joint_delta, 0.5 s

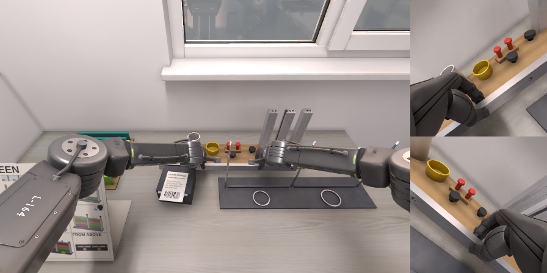R joints 79 37 -114 78 43 -38 76, 624 -211 53, 0 0 -100, 100 -2 0, 6, tips 12 29 104, 20 48 105, 7 48 105, -8 36 47, -19 35 43. L joints 78 10 -115 65 47 -40 87, 630 6 53, 0 -12 -99, -100 2 0, 6, tips 13 -28 104, 19 -47 105, 8 -46 105, -8 -35 47, -18 -35 43. Torso joints 740. Base. Head 0 43. Camera 139 -1 665, 73 0 -68, 0 -100 0

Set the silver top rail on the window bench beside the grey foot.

R574537508580557438460494t505519492i499492497m497489494r500499500l500500500 L580535508593550449491494t501482493i499509497m497508496r500499500l500500500 B500500500
